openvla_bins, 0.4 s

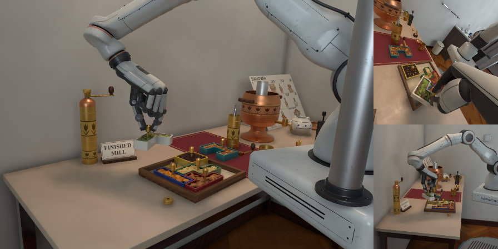R -117 1 924, -5 97 25, 98 9 -15, 1, tips 22 52 176, 23 83 178, 10 64 89, -14 60 80, -31 59 72. Camera 407, 4 -97 -25

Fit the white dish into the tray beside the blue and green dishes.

156 140 158 125 213 149 0 128 128 128 128 128 128 128 128 128 128 128 128 128 128 128
